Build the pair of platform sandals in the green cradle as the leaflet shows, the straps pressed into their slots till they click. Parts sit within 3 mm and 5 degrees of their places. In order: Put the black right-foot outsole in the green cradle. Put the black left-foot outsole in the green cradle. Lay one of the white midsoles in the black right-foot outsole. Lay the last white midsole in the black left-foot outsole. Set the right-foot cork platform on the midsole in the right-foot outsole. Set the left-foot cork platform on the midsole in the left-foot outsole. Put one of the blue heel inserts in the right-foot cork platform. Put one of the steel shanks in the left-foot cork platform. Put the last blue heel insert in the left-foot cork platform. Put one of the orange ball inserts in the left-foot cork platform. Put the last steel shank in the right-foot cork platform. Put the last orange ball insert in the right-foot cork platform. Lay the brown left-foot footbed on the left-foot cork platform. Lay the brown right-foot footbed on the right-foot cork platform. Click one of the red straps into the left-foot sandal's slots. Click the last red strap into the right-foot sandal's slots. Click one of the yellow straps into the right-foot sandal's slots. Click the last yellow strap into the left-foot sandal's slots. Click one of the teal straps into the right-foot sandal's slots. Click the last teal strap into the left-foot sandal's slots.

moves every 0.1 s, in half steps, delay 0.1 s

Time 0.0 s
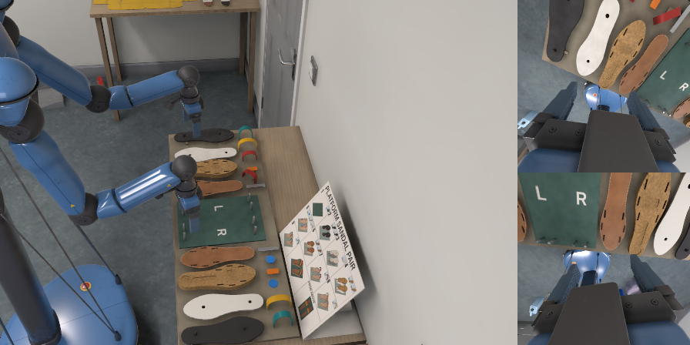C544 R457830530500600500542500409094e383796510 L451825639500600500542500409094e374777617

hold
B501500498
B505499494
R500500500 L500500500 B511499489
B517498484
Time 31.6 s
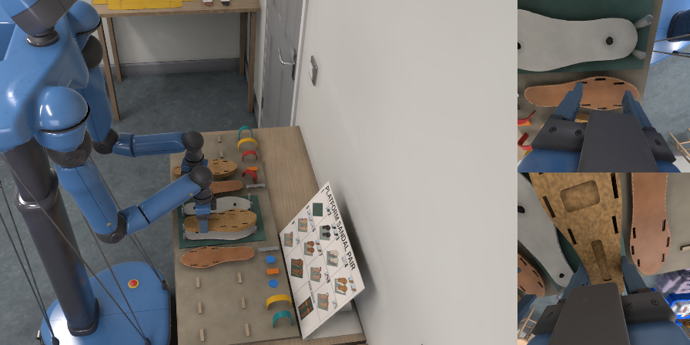C544 R466862551500600500507500400060e400815508 L456867602501600499400501499074e376816608

L482492553500400502500
R500500500 L484492554500402500500
L484494554500402500500
L484494554500402500500
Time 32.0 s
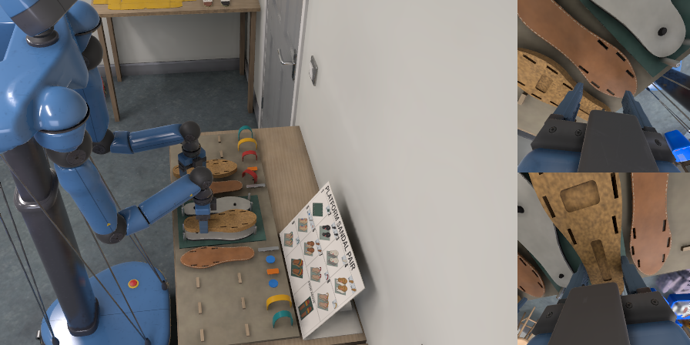C544 R466862551500600500507500400060e400815508 L452865613500600499428500431074e373816607

L484492554500402502500
L484492552500404502500
L486494544502416500500
L489496535502432500500
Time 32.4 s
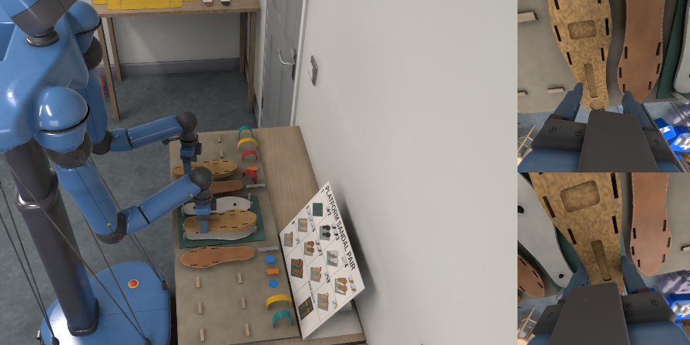C544 R466862551500600500507500400060e400815508 L449864625500600499493499400074e372816607

L494504522500458500500
L498510511500482500500
L499508504500494500500
hold
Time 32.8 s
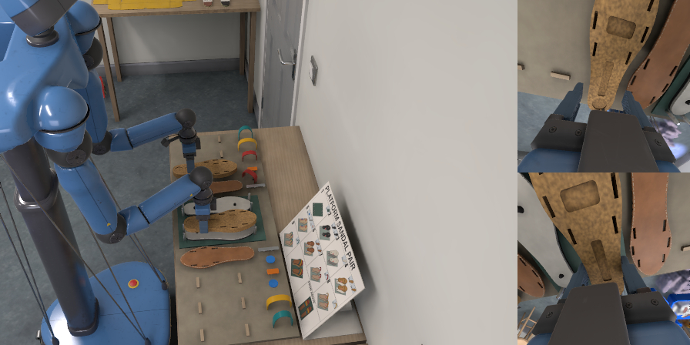C544 R466862551500600500507500400060e400815508 L447865629500600499520499402074e371816606

hold
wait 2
R500506500 L500508498
R500512500 L500518498502500502500
R498518500 L500530500
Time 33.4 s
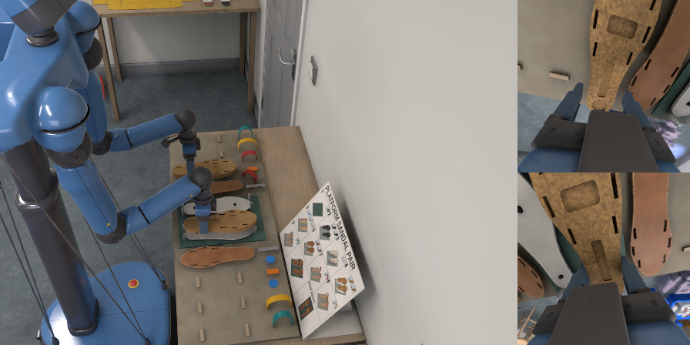C544 R466863551500600500507500400060e400815508 L447866629500600500520500402074e371816606

R498522500 L500538500
R500528500 L498530500
R500530500 L498518500500500500460
R500524500 L500508500500500500460
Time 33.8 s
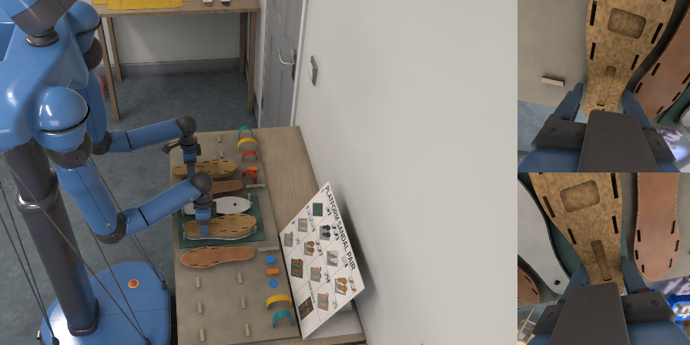C544 R466868551500600500507500400060e400815507 L447873629500600500520500402074e371816606

R500512500 L500502500500500500460
R500504500 L500500500500500500460
L500500500500500500460
L500500500500500500490
